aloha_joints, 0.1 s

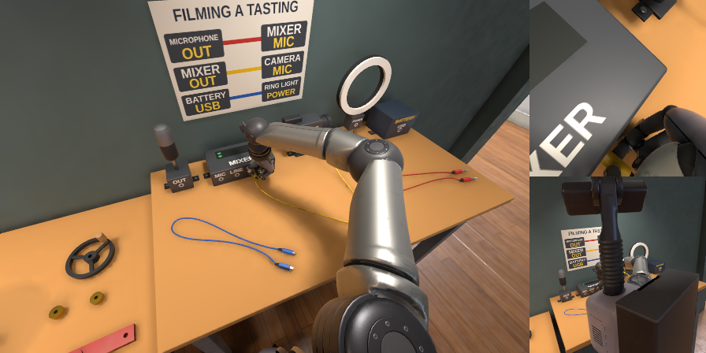R joints 105 62 63 81 91 77 -47, 539 -342 20, 30 45 -84, -29 -80 -53, 0, tips 13 30 89, 15 47 91, 6 37 53, -9 37 47. Torso joints 715. Base. Head -38 46. Camera 110 -52 550, 55 -43 -72, -62 -78 0
[1.830, 1.077, 1.104, 1.418, 1.593, 1.338, -0.824, 0.00, 0.013, 0.030, 0.089, 0.015, 0.047, 0.091, 0.006, 0.037, 0.053, -0.009, 0.037, 0.047, 0.715, 0.000, 0.000, 0.000, -0.669, 0.800]

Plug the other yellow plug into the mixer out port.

[1.849, 0.928, 1.026, 1.386, 1.448, 1.460, -0.713, 0.00, 0.017, 0.047, 0.080, 0.020, 0.030, 0.079, 0.006, 0.037, 0.053, -0.009, 0.037, 0.047, 0.715, 0.000, 0.000, 0.000, -0.667, 0.799]
